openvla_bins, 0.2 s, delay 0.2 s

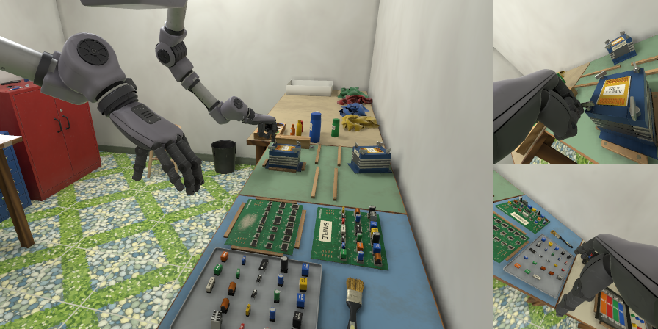R -142 24 573, 2 92 39, 96 9 -25, 96, tips 15 -12 123, 26 105 124, 5 106 125, -16 106 122, -40 102 103. L 110 -107 1356, 35 82 45, -84 49 -23, 0, tips 21 -44 80, 20 -42 123, 5 -44 74, -11 -40 66, -27 -37 59. Base. Camera 1316, -2 -92 -40

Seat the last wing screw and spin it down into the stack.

128 128 128 128 128 128 255 128 128 128 128 128 128 128 128 128 128 128 128 128 128 128 133 131 121 128 128 128 0 128 128 128 128 126 128 128 128 128 128 128 128 128 128 128 128 128 128
